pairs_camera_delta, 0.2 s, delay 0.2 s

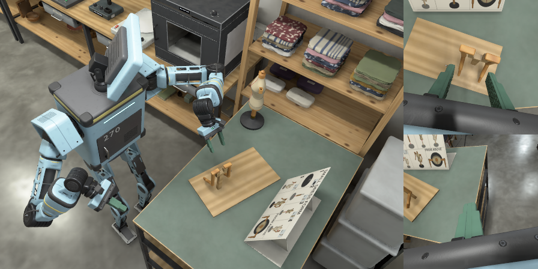R -306 287 1336, 75 58 32, -31 74 -60, 0. L 71 54 1572, 31 83 45, -78 50 -37, 54. Base. Camera 1534, 3 -63 -78

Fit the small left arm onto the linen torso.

R: position x=+0 y=+0 z=+0 rotation rx=+0.0 ry=+0.0 rz=+0.0 grip=+1 | L: position x=-26 y=+46 z=-16 rotation rx=+0.1 ry=+3.8 rz=+5.3 | base forward=+0 left=+0 turn_left=+0.0
